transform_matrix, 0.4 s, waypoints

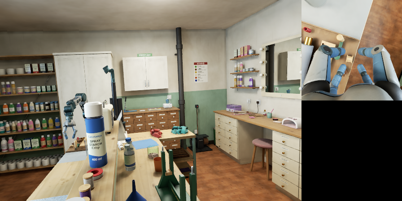R 550 415 117, 13 30 -95, 56 -81 -18, 58, tips 0 -38 158, 38 0 157, 0 38 157, -38 0 157. Base. Camera 932 2099 564, -63 -77 -10, -77 63 -6
matrix: 0.820 0.557 0.132 0.550 0.503 -0.812 0.297 0.415 0.273 -0.176 -0.946 0.117; gripper: 0.058; thumb: 0.000 -0.038 0.158; index: 0.038 0.000 0.157; middle: 0.000 0.038 0.157; ring: -0.038 0.000 0.157
base: 0.000 0.000 0.000

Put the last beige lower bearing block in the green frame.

matrix: 0.916 0.373 0.146 0.550 0.311 -0.892 0.329 0.418 0.253 -0.256 -0.933 0.102; thumb: 0.000 -0.039 0.158; index: 0.039 0.000 0.157; middle: 0.000 0.038 0.158; ring: -0.039 0.000 0.158
